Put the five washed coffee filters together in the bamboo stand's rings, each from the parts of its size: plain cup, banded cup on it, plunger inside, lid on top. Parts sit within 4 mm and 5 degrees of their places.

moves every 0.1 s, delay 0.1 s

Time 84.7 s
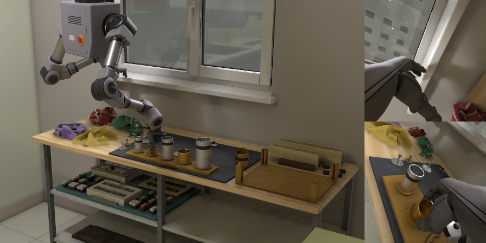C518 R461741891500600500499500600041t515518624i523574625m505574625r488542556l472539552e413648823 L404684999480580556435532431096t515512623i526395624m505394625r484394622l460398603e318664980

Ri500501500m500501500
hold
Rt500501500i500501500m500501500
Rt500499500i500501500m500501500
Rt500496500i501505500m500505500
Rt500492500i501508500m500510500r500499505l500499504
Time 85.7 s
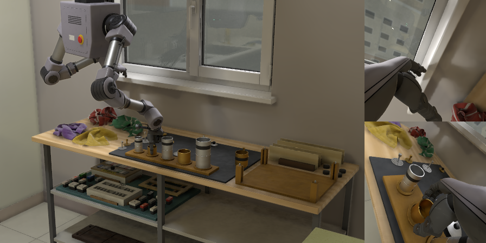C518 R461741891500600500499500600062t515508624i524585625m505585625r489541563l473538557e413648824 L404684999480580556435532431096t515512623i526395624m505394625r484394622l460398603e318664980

R500494500l500500502
R500484500500501500500
R500470499500505500500l500500501
R500457499500510500500
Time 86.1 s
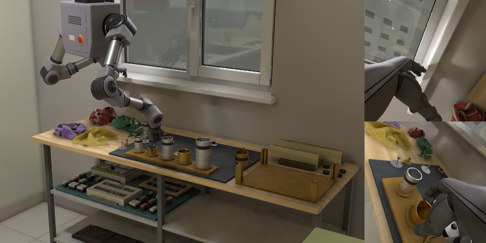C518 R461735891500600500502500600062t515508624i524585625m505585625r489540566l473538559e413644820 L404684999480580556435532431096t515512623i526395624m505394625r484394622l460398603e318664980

R505451499500513499500
R515452498500514499500
R529460497500514500500
R543474496500514500500
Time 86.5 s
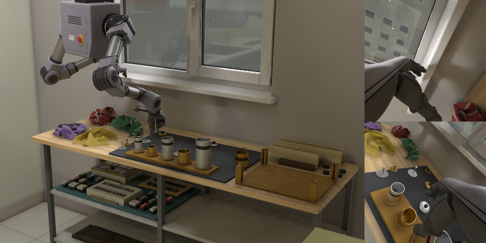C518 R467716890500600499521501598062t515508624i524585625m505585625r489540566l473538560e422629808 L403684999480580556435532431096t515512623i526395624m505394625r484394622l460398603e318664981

R551487495500514500500
R555495495500514499500
R558499494500515499500
R557500494500515499500
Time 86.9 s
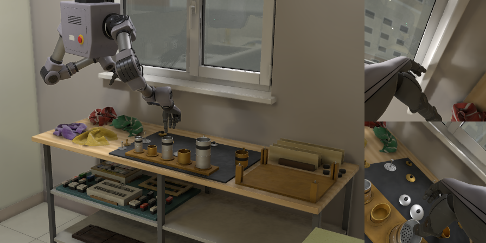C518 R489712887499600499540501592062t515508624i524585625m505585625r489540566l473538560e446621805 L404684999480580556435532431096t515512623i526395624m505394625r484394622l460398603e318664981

R557500494500514499500
R558500493500514499500
R558504493500515499500
R557510493500515499500
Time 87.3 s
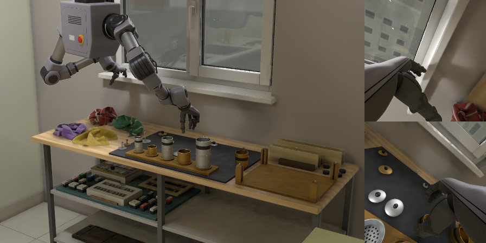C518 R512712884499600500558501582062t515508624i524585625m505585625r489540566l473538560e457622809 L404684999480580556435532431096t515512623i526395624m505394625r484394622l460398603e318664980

R547520495500515499500
R533533496500514499500
R518539498500512499500
R506534500499509499500
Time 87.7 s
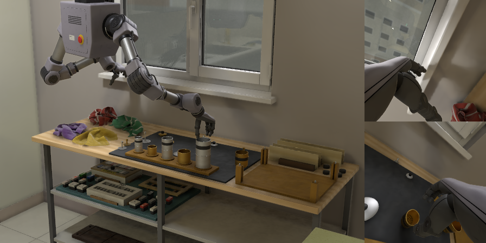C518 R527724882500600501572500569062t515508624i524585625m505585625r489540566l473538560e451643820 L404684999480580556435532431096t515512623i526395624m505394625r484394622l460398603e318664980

R502522501499505499500
R500511500
R500503500500501500500
hold
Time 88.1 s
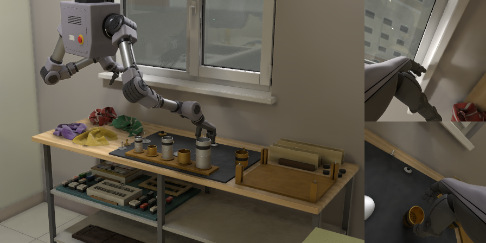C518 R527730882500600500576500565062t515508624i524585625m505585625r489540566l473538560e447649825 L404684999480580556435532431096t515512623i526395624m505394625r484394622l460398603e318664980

R500500500
R500504500
R500511500
R500519500
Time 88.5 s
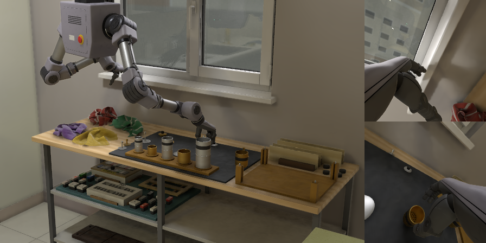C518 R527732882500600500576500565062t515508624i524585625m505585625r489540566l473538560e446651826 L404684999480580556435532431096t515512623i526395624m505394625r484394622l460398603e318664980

R500524500
R500524500
R500519500
R500512500
